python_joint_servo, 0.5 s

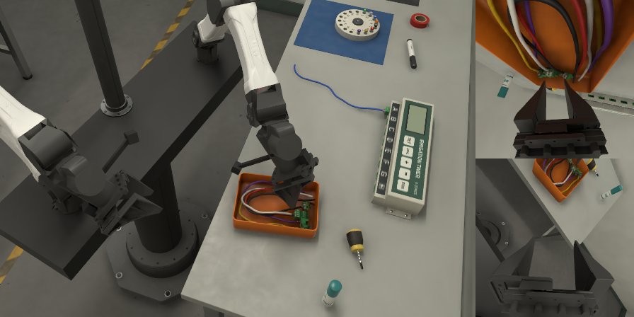R joints -7 -62 163 42 69 116, 258 -228 133, 60 28 -75, 75 -52 41, 75. L joints 39 41 84 18 112 50, 507 -24 56, 66 -7 -75, -21 94 -27, 35. Camera 663 -585 966, -29 53 -80, 86 50 2
right.servo_j([-0.130, -1.074, 2.841, 0.731, 1.206, 2.033])
right.gripper.move(0.075)
left.servo_j([0.683, 0.710, 1.469, 0.322, 1.947, 0.872])
left.gripper.move(0.035)

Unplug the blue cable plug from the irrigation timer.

left.servo_j([0.581, 0.364, 1.787, 0.143, 1.968, 0.627])
